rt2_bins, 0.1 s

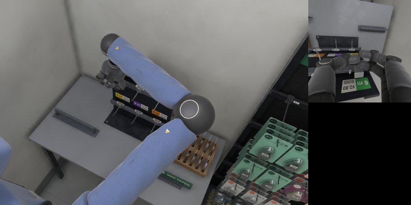R 744 3 413, 4 19 -98, 0 98 19, 0, tips 0 -11 159, 15 8 160, -15 8 160. Base. Camera 31 -493 1533, 53 20 -82, 45 -89 8

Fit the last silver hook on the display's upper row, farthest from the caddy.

0 132 127 125 128 128 128 254 128 128 128 128 128 128 128 128 128 128 128 128
